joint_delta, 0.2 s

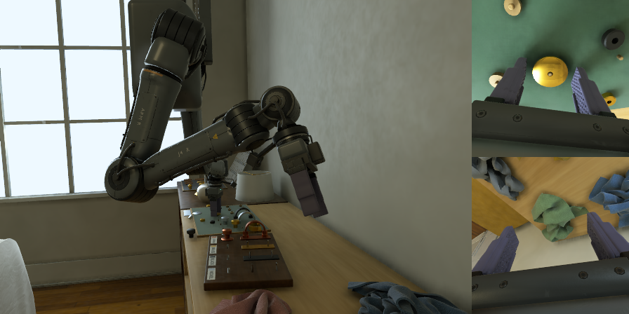R joints -24 5 30 139 0 -99 0, 284 -480 288, 21 -39 -90, 42 86 -27, 94. L joints 2 -5 70 88 36 -83 56, 136 581 30, -1 0 -100, -31 -95 0, 62. Torso joints 563. Base. Camera 87 -1114 448, 9 99 -9, 100 -9 -3

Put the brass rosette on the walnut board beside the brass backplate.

L500499500500500501500460
